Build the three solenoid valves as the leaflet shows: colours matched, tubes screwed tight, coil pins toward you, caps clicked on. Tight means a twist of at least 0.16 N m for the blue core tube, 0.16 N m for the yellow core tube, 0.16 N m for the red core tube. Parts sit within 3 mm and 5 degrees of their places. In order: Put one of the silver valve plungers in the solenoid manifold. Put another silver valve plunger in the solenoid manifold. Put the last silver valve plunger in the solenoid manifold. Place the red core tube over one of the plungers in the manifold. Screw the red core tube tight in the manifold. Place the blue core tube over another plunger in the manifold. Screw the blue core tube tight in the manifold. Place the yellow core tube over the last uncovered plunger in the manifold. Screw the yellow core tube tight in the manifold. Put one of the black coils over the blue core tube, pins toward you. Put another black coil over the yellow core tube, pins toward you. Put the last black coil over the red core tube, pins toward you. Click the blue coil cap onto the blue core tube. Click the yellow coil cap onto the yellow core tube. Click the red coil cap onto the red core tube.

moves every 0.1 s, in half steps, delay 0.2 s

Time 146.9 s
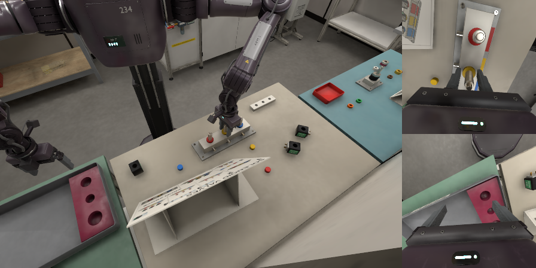C554 R370657324500600500598500518110e321558371 L526678379499600500427499568038e562573433

L500498502500392500500
L500500502500392500500
L500500502500392500500e502498496
L500498502500390500500
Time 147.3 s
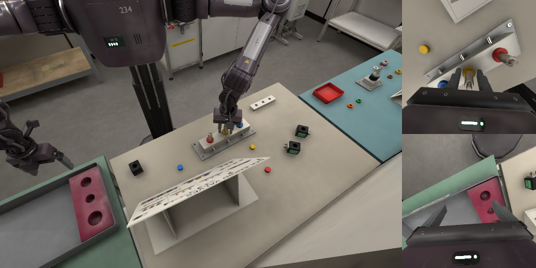C554 R370657324500600500598500518110e321558371 L526678379500600501400500491038e562574433

L500498502500390498500
L500500504500392498500
L500498502500392500500
L500498502500392500500
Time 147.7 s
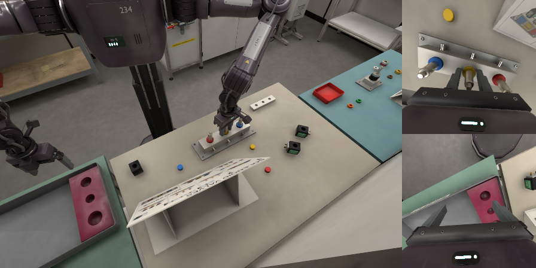C554 R370657324500600500598500518110e321558371 L526678379500600500449500414038e562574433

L500500504500392500500e501496494
L500500504500392500500
L500498500500392500500
L500498504500392500500
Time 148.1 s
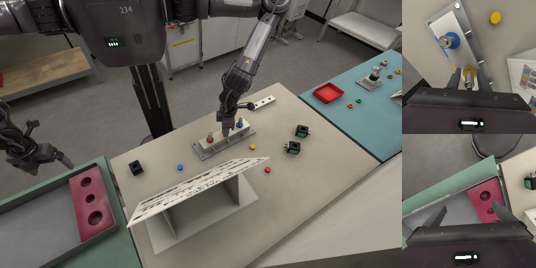C554 R370657324500600500598500518110e321558371 L526678379500600500519500402038e562574434

L500498504500392500500
L498498502500392500500
L498500502500392500500
L498500504502390500500
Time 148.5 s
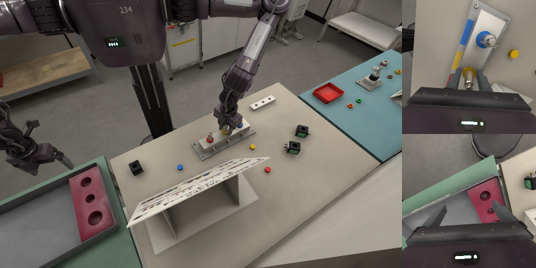C554 R370657324500600500598500518110e321558371 L526678379500600500586500448038e563575434

L500498502500390500500e499498492
L500498502500400500500
L498498502500438500500
hold
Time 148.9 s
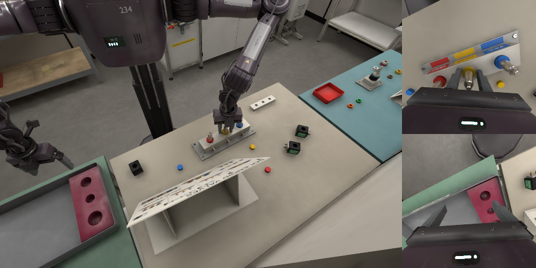C554 R370657324500600500598500518110e321558371 L526678379500600500596500527038e562575434

hold
hold
L500498502500500500462
hold
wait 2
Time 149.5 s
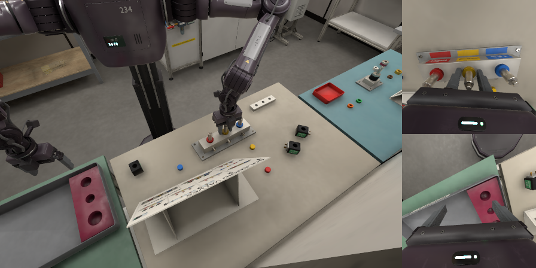C554 R370657324500600500598500518110e321558371 L526678379500600500593500536038e562575434

L500500502
hold
L500500502500526500500
L500500502500570500500
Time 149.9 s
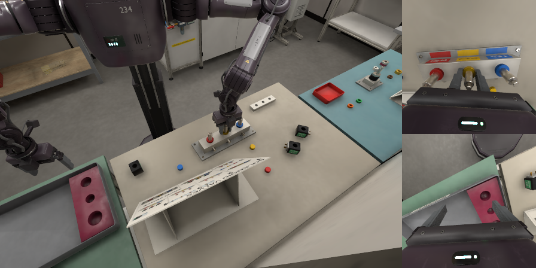C554 R370657324500600500598500518110e321558371 L526678379500600500593500536030e562575434

L500500502500598500500
L500500500500606500500
L500500500500608500500
L500500500500610500500e501496492
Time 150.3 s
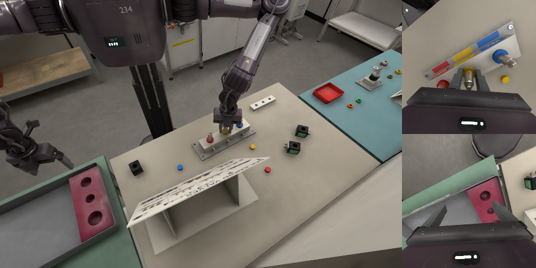C554 R370657324500600500598500518110e321558371 L526678379500600500596500471030e562575434

L500500502500610500500
L500500502500608500500
L500500502500608502500
L498500502500608502500e499494490
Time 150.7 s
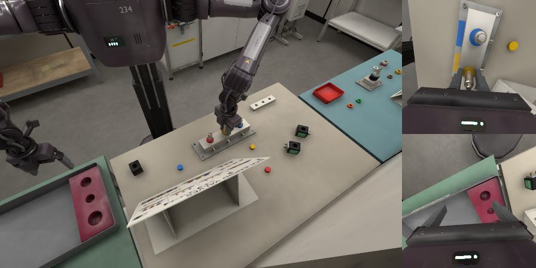C554 R370657324500600500598500518110e321558371 L526678379500600500533500405030e562575434

L498500502500608500500
L498500502500610500500
L498500502500610500500
L498500502500608500500
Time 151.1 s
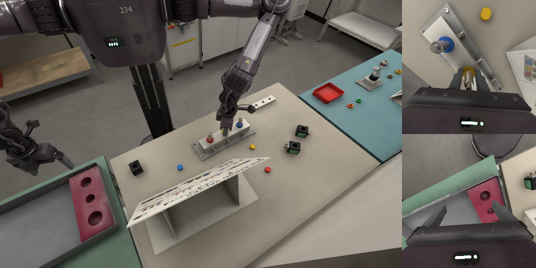C554 R370657324500600500598500518110e321558371 L526678379500600500461500408030e562574433

L498500502500608500500
L498500504500610500500e501494492
L498500504500610500500
L498500504500608500500
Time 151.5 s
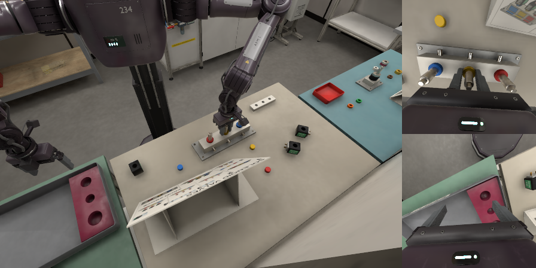C554 R370657324500600500598500518110e321558371 L526678378500600500402500478030e562573433

L500500504500608500500
L500500504500608500500
L500500504500608500500e499494490
L500500504500608500500
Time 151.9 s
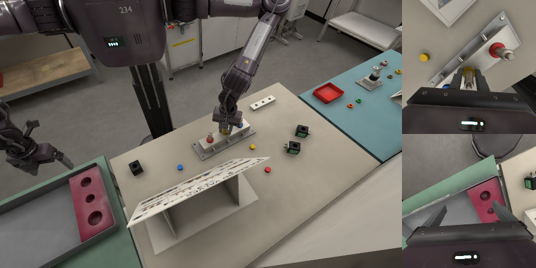C554 R370657324500600500598500518110e321558371 L526678378500600500418500557030e562573433

L500500504500610500500
L500500504500608500500
L500500504500584500500
L500500502500540500500
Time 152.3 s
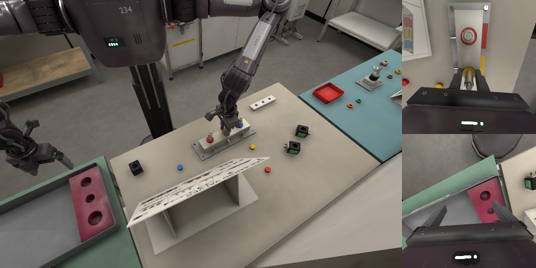C554 R370657324500600500598500518110e321558371 L526678379500600500477500597030e562573432

hold
hold
L500500502500500500515
L500500502500500500508
hold
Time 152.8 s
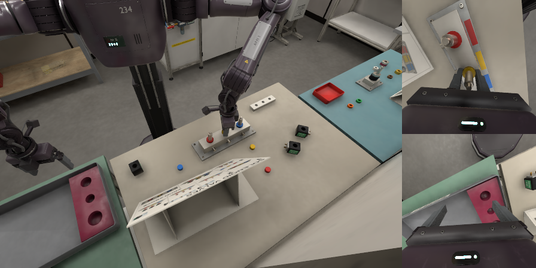C554 R370657324500600500598500518110e321558371 L526678379500600500495500600030e562573432

hold
L500498502
hold
L500498502500492500500
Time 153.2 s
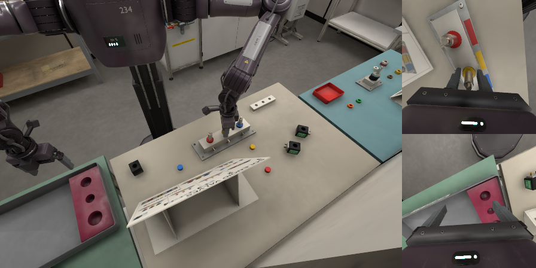C554 R370657324500600500598500518110e321558371 L526679379500600500495500600038e562573432

L500498502500452500500
L500500500500408500500e499496488
L500500500500388500500
L500498500500386500500
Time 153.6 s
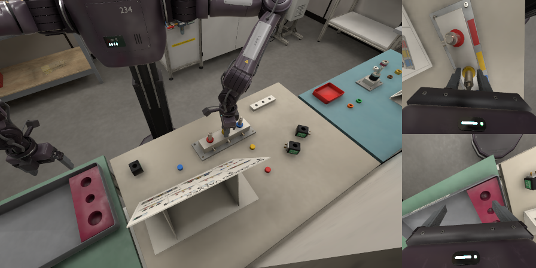C554 R370657324500600500598500518110e321558371 L526678379500600500469500595038e562572432

L500498502500386500500
L500498502500386500500
L502498502500386500500
L502500502500386500500
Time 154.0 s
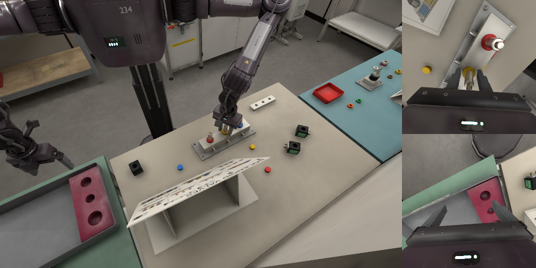C554 R370657324500600500598500518110e321558371 L526678378500600500407500537038e562573433

L500500502500386498500e501500492
L500498502500386498500
L500498502500386500500
L500500504500386500500
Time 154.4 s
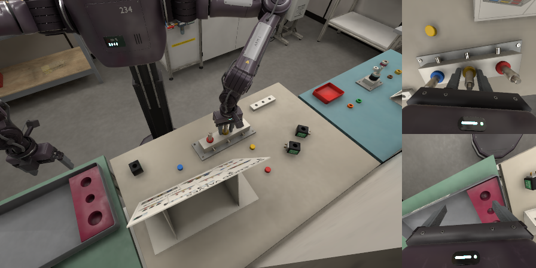C554 R370657324500600500598500518110e321558371 L526678379500600500412500452038e562574433

L500498502500388500500e501498494
L500498504500386500500
L498498502500386500500
L498500502500386500500
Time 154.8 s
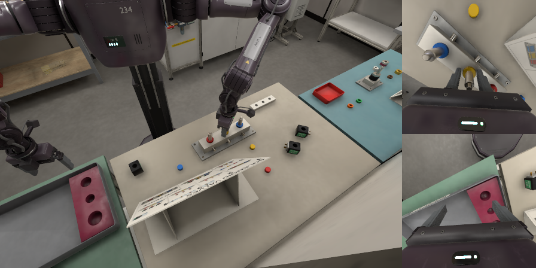C554 R370657324500600500598500518110e321558371 L526678379500600500481500402038e562574433

L500500504500386500500
L500498504500386500500
L500498502500386500500e499498492
L498500502500394500500
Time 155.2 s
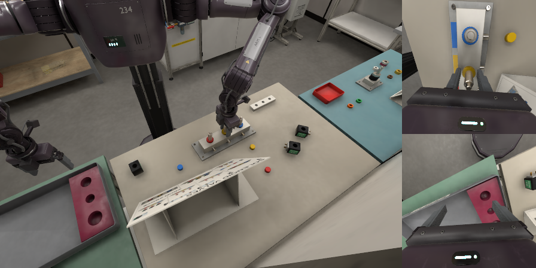C554 R370657324500600500598500518110e321558371 L526678379500600500564500423038e562575434

L498498502500436500500
L500498504500478500500
L500498502
hold
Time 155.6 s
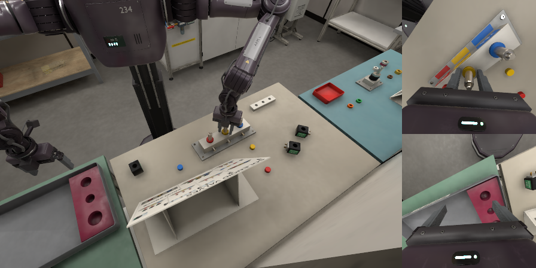C554 R370657324500600500598500518110e321558371 L526678379500600500597500474038e562575434

L500500502500502500462
L500500502
hold
hold
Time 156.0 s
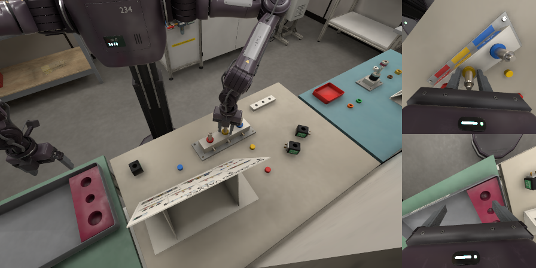C554 R370657324500600500598500518110e321558371 L526678379500600500597500474038e562575434

hold
hold
hold
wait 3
L500498502500508500500
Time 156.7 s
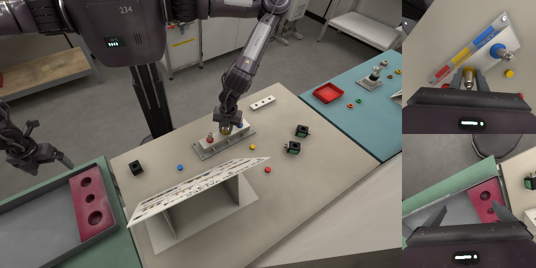C554 R370657324500600500598500518110e321558371 L526678379500600500597500474030e562575434

L500498502500548500500
L500498502500592500500
L500498502500610500500
L500498502500614500500
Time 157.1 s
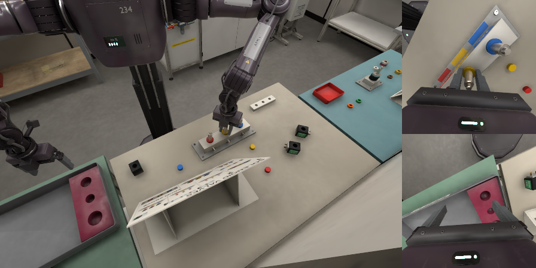C554 R370657324500600500598500518110e321558371 L526678379500600500581500441030e562575434

L500498502500614500500e501494492
L500498502500614500500
L500498502500614500500
L498498502500614500500
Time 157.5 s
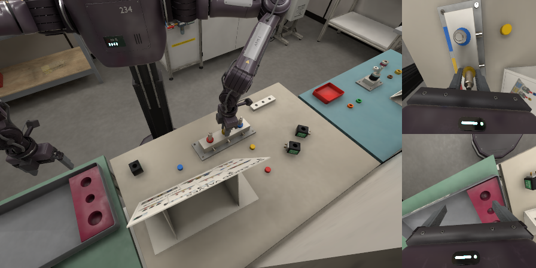C554 R370657324500600500598500518110e321558371 L526678379500600500506500400030e562574434

L498498502500614500500
L498498502500614500500e499494488
L498498502500614500500
L498498502500614500500
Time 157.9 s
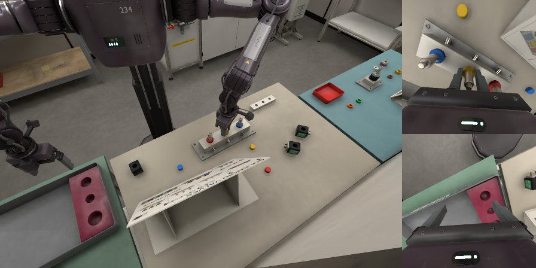C554 R370657324499600500598500518110e321558371 L526679379500600500427500431030e562574433

L498498502500614500500
L498498502500614500500
L500498504500614500500e499492490
L500498504500614500500
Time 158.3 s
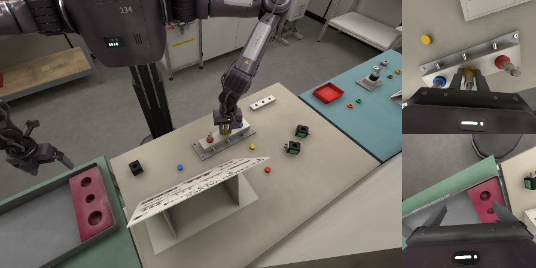C554 R370657324500600500598500518110e321558371 L526679379500600500401500512030e562574433

L500498504500614500500
L500498504500614500500
L500500504500614500500
L500500504500606500500
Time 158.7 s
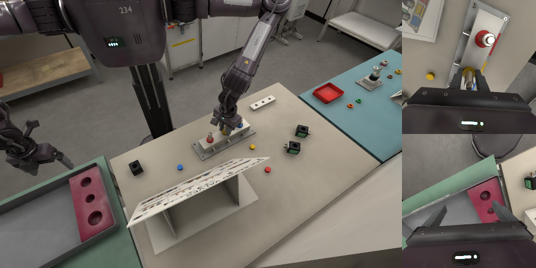C554 R370657324500600500598500518110e321558371 L526679379500600500446500584030e562573432

L500500502500566500500
hold
L500498502500504500500
hold
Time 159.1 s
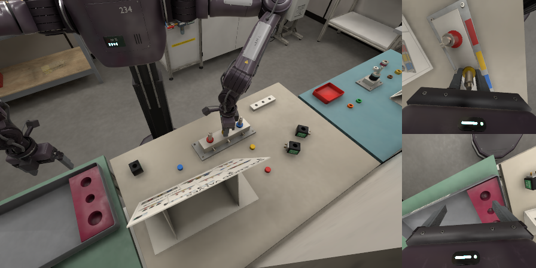C554 R370657324500600500598500518110e321558371 L526679379500600500494500600030e562573432

hold
L500498502500500500514
L500498502500500500508
hold
hold
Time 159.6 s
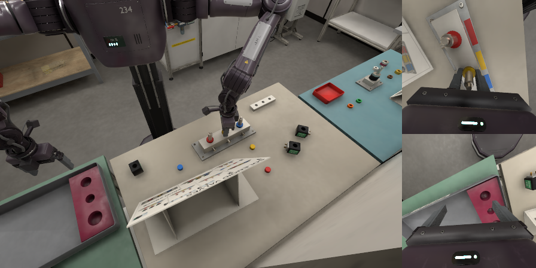C554 R370657324500600500598500518110e321558371 L526679379500600500495500600038e562573432

L500500502500492500500
L500500502500454500500e499496490
L500498502500412500500
L500498500500394500500
